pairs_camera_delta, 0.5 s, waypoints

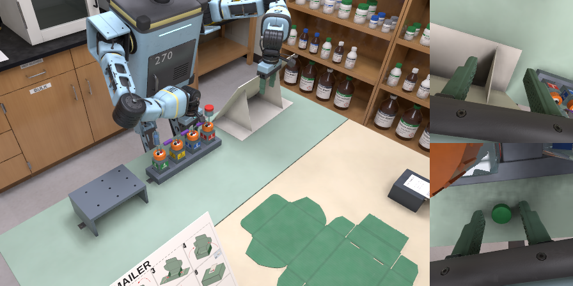R -106 -40 1610, -1 75 66, -62 51 -59, 46. L 214 -229 1469, -1 76 65, -62 50 -60, 62. Base. Camera 1044, 2 -76 -65

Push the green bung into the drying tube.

R: position x=+0 y=+0 z=+0 grip=-46 | L: position x=+0 y=+0 z=+0 | base forward=+0 left=+0 turn_left=+0.0
